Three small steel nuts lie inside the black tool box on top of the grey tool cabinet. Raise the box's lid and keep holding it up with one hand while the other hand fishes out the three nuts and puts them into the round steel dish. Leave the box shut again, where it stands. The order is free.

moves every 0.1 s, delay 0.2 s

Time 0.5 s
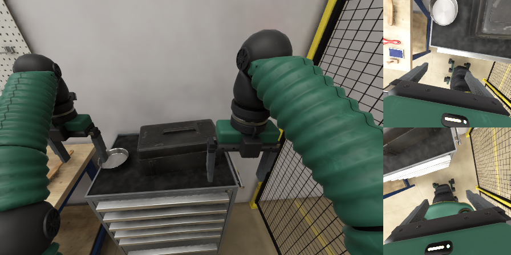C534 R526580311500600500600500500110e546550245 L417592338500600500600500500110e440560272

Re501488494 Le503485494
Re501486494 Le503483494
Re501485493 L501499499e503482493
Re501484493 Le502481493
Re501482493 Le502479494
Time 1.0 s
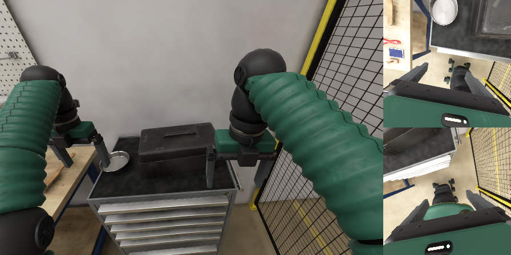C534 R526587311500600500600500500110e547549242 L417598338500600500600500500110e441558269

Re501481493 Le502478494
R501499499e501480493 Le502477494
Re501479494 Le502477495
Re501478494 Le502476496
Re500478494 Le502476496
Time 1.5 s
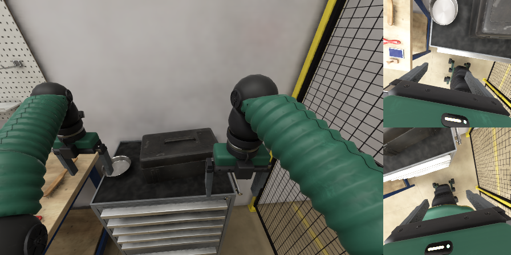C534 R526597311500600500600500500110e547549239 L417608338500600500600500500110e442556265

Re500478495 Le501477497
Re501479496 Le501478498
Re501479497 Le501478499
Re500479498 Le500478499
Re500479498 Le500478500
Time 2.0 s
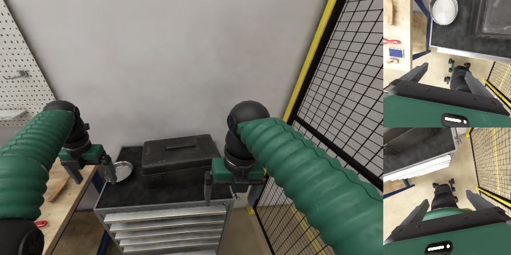C534 R526608311500600500600500500110e547549236 L417620338500600500600500500110e443555264

Re500479499 Le500479500
Re500479499 Le500479501
Re500479500 Le500479502
Re500479500 Le500479502
Re500479501 Le499480503
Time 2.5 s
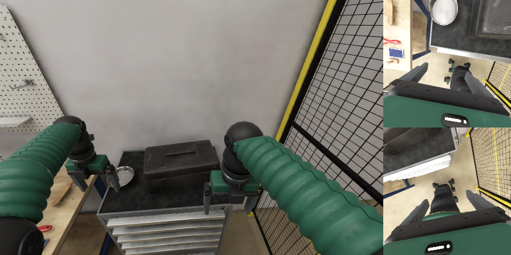C534 R526620311500600500600500500110e547549236 L417631338500600500600500500110e443555264

Re500479502 Le499480503
Re500479502 Le499480504
Re500479503 Le499480504
Re500479504 Le499481505
Re500482504 L500497499e499484504
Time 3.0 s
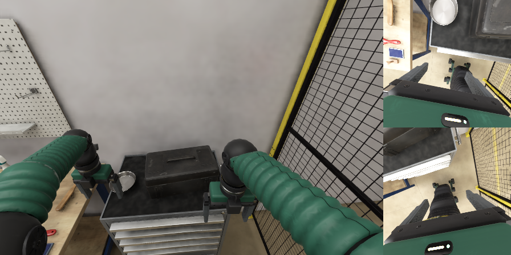C534 R527631311500600500600500500110e547549237 L417642338500600499600500500110e442556266

R501498498e500485503 Le499487504
Re499488502 Le500490503
Re499490502 Le500491503
hold
Re500494503 L501497499e499494502
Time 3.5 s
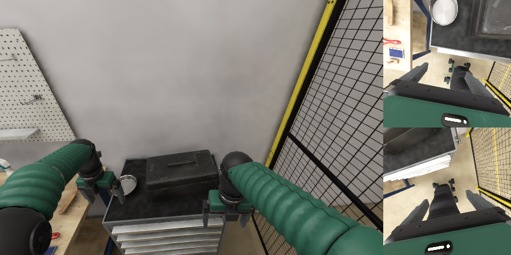C534 R527639311500600500600500500110e547549238 L417650338500600500600500500110e442557268

Le499495502
hold
hold
hold
hold
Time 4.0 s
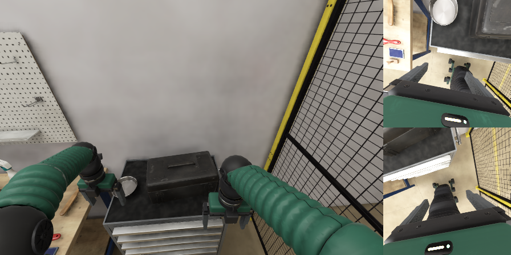C534 R527641311500600500600500500110e547549239 L417652338500600500600500500110e442557268

B502500500
B511498502
B525495506
B539493509
R503501508 B549492511
B555491512
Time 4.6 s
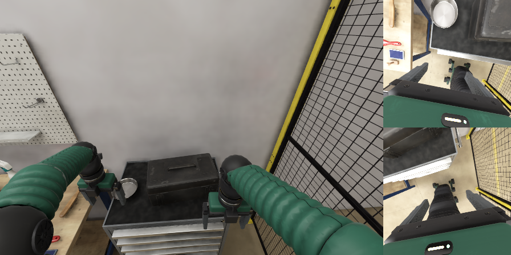C534 R527640312500600501600500500110e548549242 L417651339500600501600500500110e443557272

B557491512
B555491512
B548492511
B538494508
B524496505
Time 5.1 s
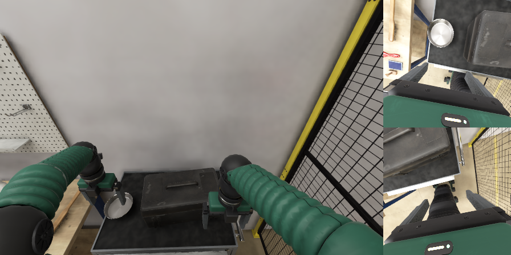C534 R526641310500600499600500500110e546549237 L417652337500600499600500500110e441557266

hold
hold
L500496493501501500497 B500500500
R498499499499502501500 L503495498500504500500
R497502508497504503495 L509495506500508500492
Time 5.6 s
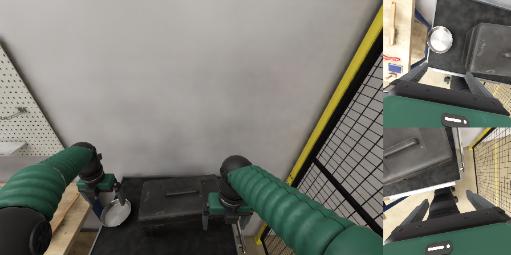C534 R526640311500600500600500500110e547549239 L417651337500600500600500500107e442557268

R494505514494507505500 L515492511500513500500
R491506515491510507490 L520487511500517500492
R487506516489514510500 L523483509500519500500
R484507519487517512494 L523483507500520500493
R482508521486519513500 L523484508500520500500
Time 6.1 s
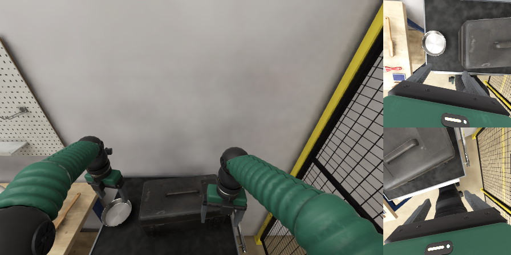C534 R522643317489599488598509484099e547551252 L425646341500600500597500475091e443557267

R482508523486519514494 L522485509500520500492
R481508525486519514500 L522485509500520500500
R481507525486519514494 L522484509500520500492
R481507524486519514500 L522484508500520500500
R481506524486519514494 L522484508500519500493
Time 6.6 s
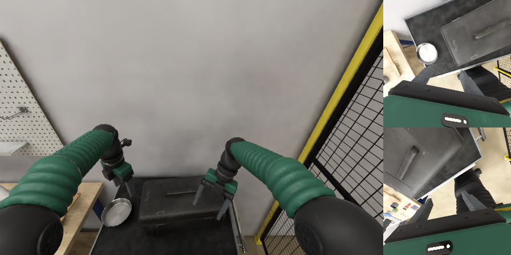C534 R512647329460587472583522448081e549561275 L436639346500600500581500442068e445557269

R481506525486519514500 L522484508500519500500
R481506526486520514494 L522485509500520500492
R481506526486520514500 L522485509501520500500
R481505526486519514494 L522485508501520500492
R481505527486519514500 L521484508500520500500
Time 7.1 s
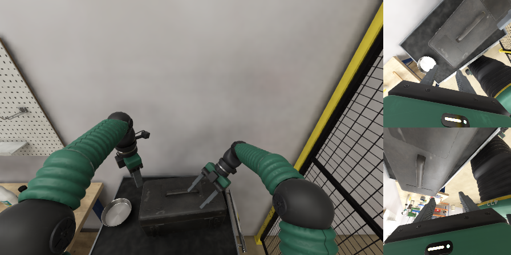C534 R502652343431565470554520418069e553574292 L447631351500600500555500417053e447559272

R481505527486520513494 L522484508500520500492
R482507525486520513500 L521485508500519500500
R482509522486519513500 L520485508500519499497
R483514518490514510500 L516488506500515499500
R484518512495509506500 L511491504500511500500
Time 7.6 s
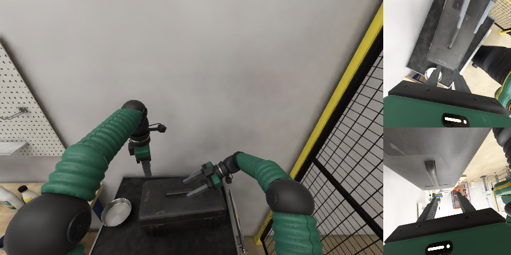C534 R492656357410540483520505402057e557588301 L458624356500600500522500402034e449563278

R484522506 L505495501
R486523501500502501500
R491515498500501500500
hold
R500499498
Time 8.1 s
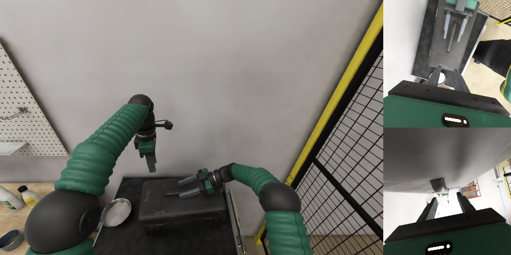C534 R486667361407534488512500401057e557597305 L461622358500600500512500401034e450564280

hold
hold
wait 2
R500497498 L500498497
hold
R500497498
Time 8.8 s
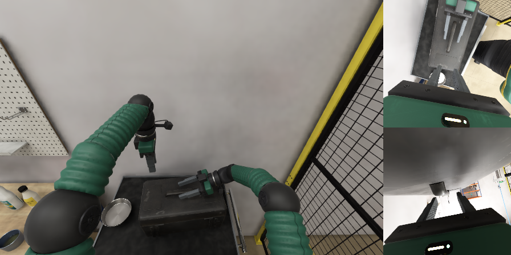C534 R486667361407534489512501401057e557596305 L461622358500600500513500401034e450564280

hold
L500498499
hold
R499500499
R499501500
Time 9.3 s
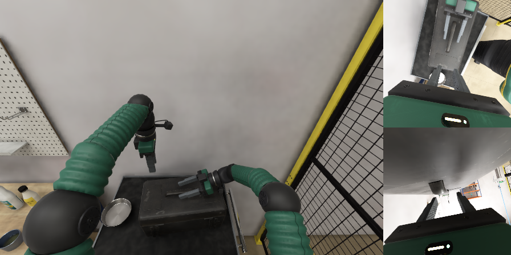C534 R486666361407534489512501401057e557596305 L461621357500600500513500401034e450564280

R499502502499500500500
R499503502
R499504501
R499503500
R500502499
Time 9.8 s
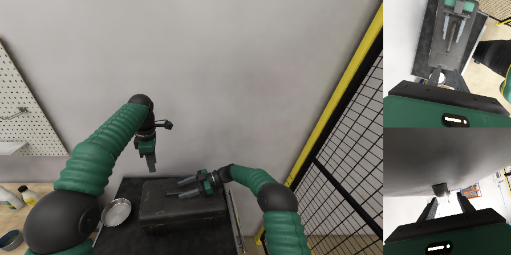C534 R485668362407534488512500401057e556599307 L461621357500600500513500401034e450564280

R500503498
R500504498
R500504499
R500504499
R500505499
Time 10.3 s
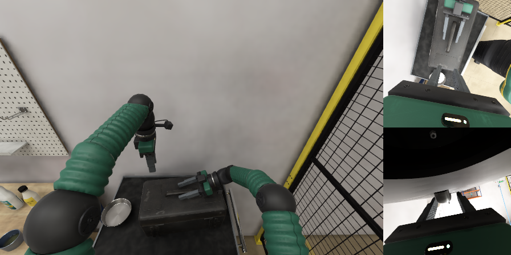C534 R485671362407534489512500401057e556601307 L461621357500600500513500401034e450564280

R500498499
hold
hold
hold
R500499498
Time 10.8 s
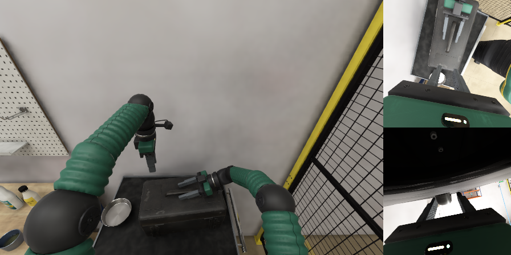C534 R485671363407534489512500401057e556601308 L461621358500600500513500401034e450564280

hold
hold
R500497498
R500496499500500500460
R500496499500500500460
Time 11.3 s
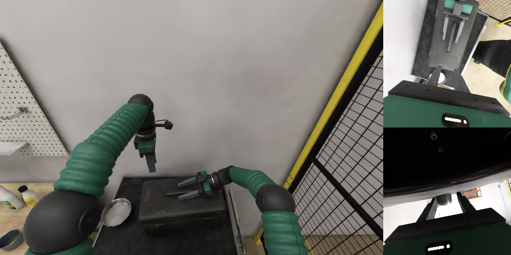C534 R485671362407534489512500401057e556601307 L461621357500600500513500401034e450564280

R500497498500500500460
R500498498500500500461
hold
hold
hold
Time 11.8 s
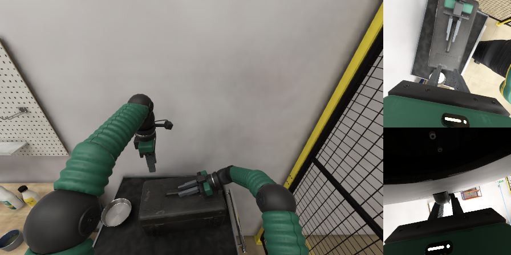C534 R485671362407534489512499401022e556600307 L462621357500600500513500401034e450564280

hold
R500495498504500501500
R501492495508500501500
R501487491513499502500
R502485488515499502500
R502483485518499502500
R502483483519499502500
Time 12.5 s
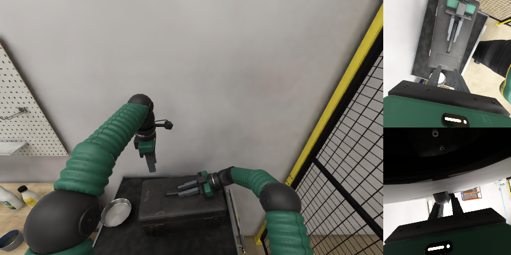C534 R485668360406534493512512401022e559593303 L461621357500600500513500401034e450564280

R503484481519499502500
R503485480519499502500
R503486479519499502500
R503488478518499503500
R503489477518499503500
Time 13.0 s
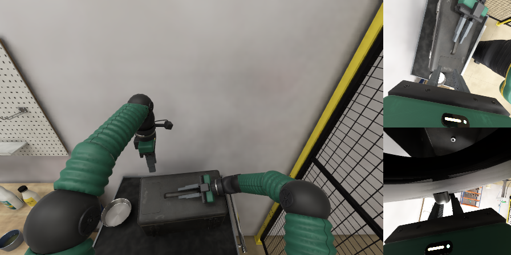C534 R486661352405530505510547412022e565581295 L461621357500600500513500401034e450564280

R504491477518499503500
R504493476519499503500
R504495476519499503500e508497494
R504497476518499503500
R504498477517499503500
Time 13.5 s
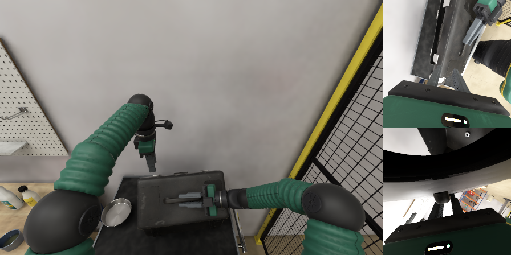C534 R488657341404523515507576435022e571576289 L462621357500600500513500401034e451564280

R504500477518498503500
R504502477518498503500
R504504477518498503500
R504506477518499503500 L501500499
R503507478518499503500 L502508500
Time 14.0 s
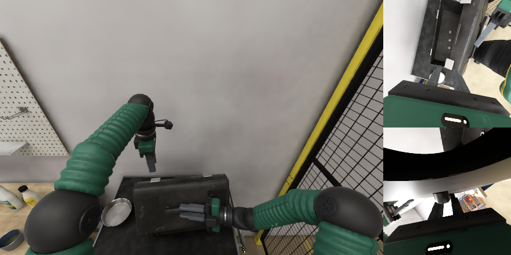C534 R489657330403512521504594466022e577579289 L462621358500600500513500401034e451564281

R503509479518499503500 L504518500
R503511480518499503500 L507533501
R503511482518499503500 L509546502
R502511485515499503500 L510553503
R502509489511499502500 L511555503
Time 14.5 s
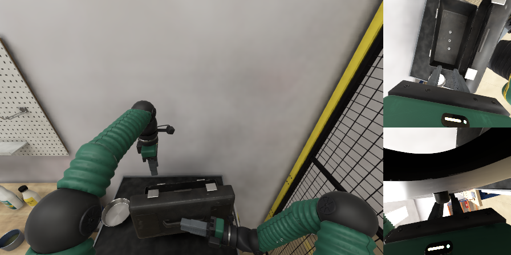C534 R490661320403500523500600502022e585590294 L464632359500600500513500401034e451565282

R501507492507499502500 L511555502
R501505495504499501500 L510555502
R500502497501499501500 L510555503
L510554503
L509547502
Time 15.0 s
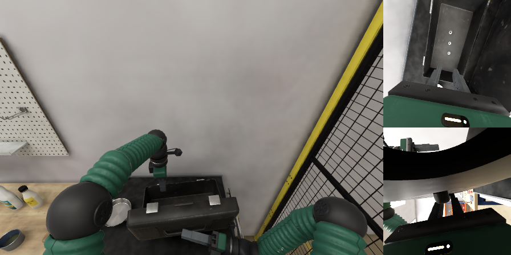C534 R491665315403493522498598520022e588598296 L469662360500600500512500401034e453571289

L507538501
L504526500
L502516500
L500506500
L500501499
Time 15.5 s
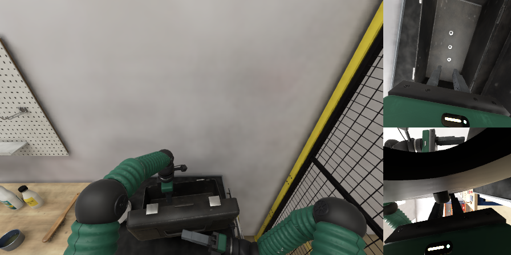C534 R491665315403493522498598520022e588598295 L473683361500600500513500401034e455578294

hold
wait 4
L499499500
hold
L499499500
hold
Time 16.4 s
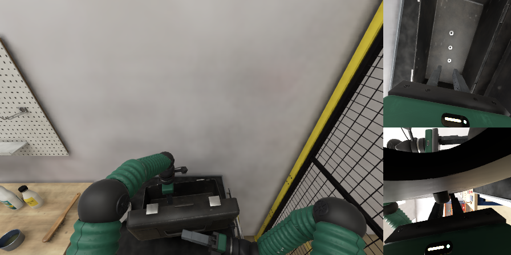C534 R491665315403493522498598520022e588598296 L473684361500600500513500401034e455578295

hold
L499508498
L500519497
L500535495
L500544494
L500540494
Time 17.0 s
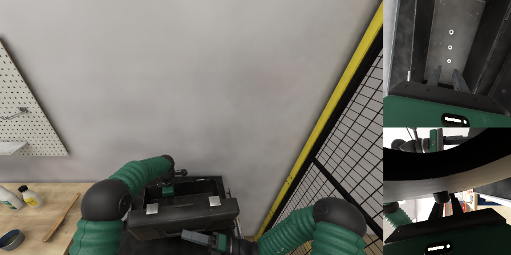C534 R491665315403493522498598520022e588598296 L473692360500600500513500401034e455581297

L500527496
L499512498
L499503499
hold
hold
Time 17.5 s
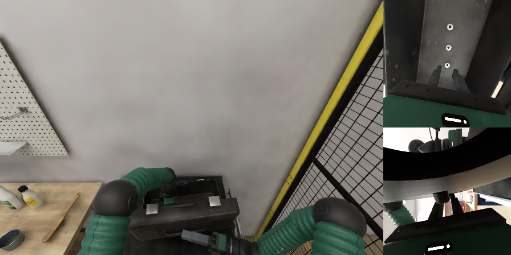C534 R491665315403493522497598520022e588598296 L474705359500600500513500401034e456587301

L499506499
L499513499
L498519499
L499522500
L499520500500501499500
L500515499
